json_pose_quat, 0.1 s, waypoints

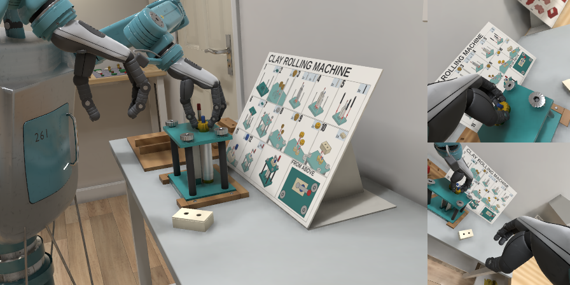R 453 -290 250, 0 0 -100, 94 33 0, 41, tips 15 19 124, 24 75 125, 6 75 125. L 528 -6 155, 0 0 -100, -99 -15 0, 19, tips 14 -28 125, 24 -62 125, 6 -62 125. Base. Camera 730 -923 393, -19 94 -29, 98 17 -8
{"right": {"position": [0.453, -0.290, 0.250], "rotation": [0.000, -0.579, -0.816, 0.002], "gripper": 0.041, "thumb": [0.015, 0.019, 0.124], "index": [0.024, 0.075, 0.125], "middle": [0.006, 0.075, 0.125]}, "left": {"position": [0.528, -0.006, 0.155], "rotation": [0.001, 0.759, -0.652, 0.000], "gripper": 0.019, "thumb": [0.014, -0.028, 0.125], "index": [0.024, -0.062, 0.125], "middle": [0.006, -0.062, 0.125]}, "base": [0.000, 0.000, 0.000]}

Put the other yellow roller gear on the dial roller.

{"right": {"position": [0.467, -0.274, 0.229], "rotation": [0.001, -0.516, -0.857, 0.002], "gripper": 0.053, "thumb": [0.015, 0.012, 0.124], "index": [0.024, 0.081, 0.125], "middle": [0.006, 0.081, 0.125]}, "left": {"position": [0.528, -0.006, 0.154], "rotation": [0.000, 0.756, -0.655, -0.002], "gripper": 0.021, "index": [0.024, -0.063, 0.125], "middle": [0.006, -0.063, 0.125]}}
